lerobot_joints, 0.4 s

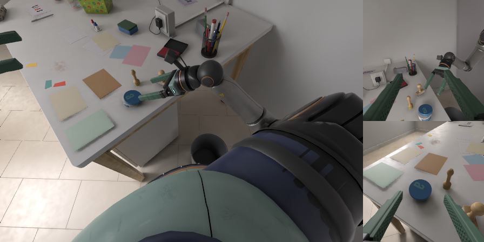R joints 6 32 -12 133 -134 66 1, 443 -119 837, 64 58 -51, 63 -77 -10, 80. L joints 54 33 -22 82 126 -83 123, 484 107 1045, -8 -99 -7, -100 8 -3, 80. Torso joints 223. Camera 95 -35 1225, 40 -26 -88, -53 -85 0
{"right_j1.pos": 6.0, "right_j2.pos": 32.0, "right_j3.pos": -11.6, "right_j4.pos": 133.2, "right_j5.pos": -133.5, "right_j6.pos": 65.8, "right_j7.pos": 1.3, "right_grip.pos": 100, "left_j1.pos": 53.6, "left_j2.pos": 33.1, "left_j3.pos": -21.6, "left_j4.pos": 81.8, "left_j5.pos": 126.3, "left_j6.pos": -83.0, "left_j7.pos": 122.9, "left_grip.pos": 100, "t1.pos": 223.0}

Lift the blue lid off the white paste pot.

{"right_j1.pos": 4.4, "right_j2.pos": 28.3, "right_j3.pos": -16.7, "right_j4.pos": 129.2, "right_j5.pos": -139.3, "right_j6.pos": 62.0, "right_j7.pos": -0.4, "right_grip.pos": 100, "left_j1.pos": 53.6, "left_j2.pos": 33.1, "left_j3.pos": -21.6, "left_j4.pos": 81.8, "left_j5.pos": 126.3, "left_j6.pos": -83.0, "left_j7.pos": 122.9, "left_grip.pos": 100, "t1.pos": 223.0}
